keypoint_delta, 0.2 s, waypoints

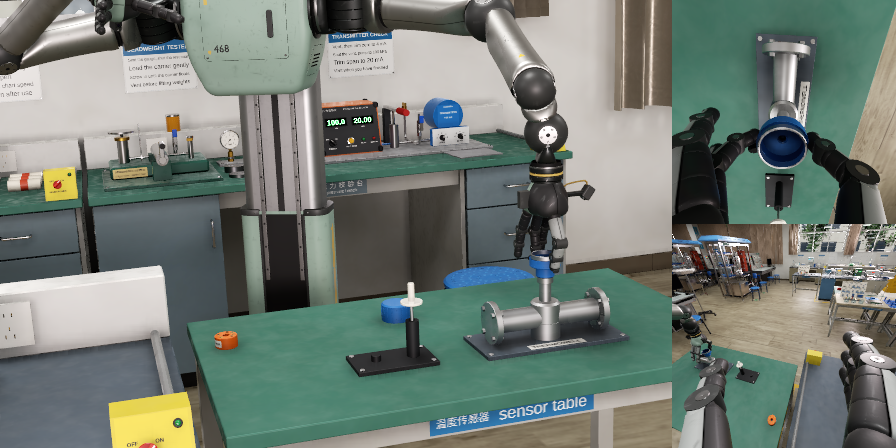R -366 9 1823, 50 29 -81, -84 -7 -54, 126, tips 0 -75 145, 23 74 147, 0 74 147, -23 74 147. L 361 479 1701, 0 100 0, 22 0 -97, 49, tips 0 32 145, 23 -79 145, 0 -34 146, -23 -78 145. Base. Camera 1437, -1 23 97, 100 5 0

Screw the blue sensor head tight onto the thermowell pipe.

R499500501500500499500500499 L496498499471500517529499488t500466486i500501500m500549477r500500500 B500500500
